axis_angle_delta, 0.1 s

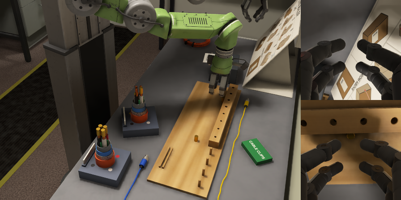R 405 156 860, -1 0 -100, 22 -98 0, 24, tips 19 -20 146, 18 20 146, -18 20 146, -18 -20 146. L 354 574 978, 0 0 -100, 82 58 0, 15, tips 18 16 147, 18 -15 147, -18 -15 147, -18 15 147. Base. Camera 794 -866 1626, -45 66 -61, 83 56 0

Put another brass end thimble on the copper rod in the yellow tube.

right position: 0.1 0.0 -0.5; gripper: 2.4; thumb: 0.0 0.0 0.0; index: 0.0 0.0 0.0; middle: 0.0 0.0 0.0; ring: 0.0 0.1 0.0
left position: 0.0 0.0 0.0; gripper: 1.5; thumb: 0.0 0.1 -0.1; index: 0.0 0.0 0.0; middle: 0.0 0.0 0.0; ring: 0.0 0.0 0.0
base: 0.0 0.0 0.0
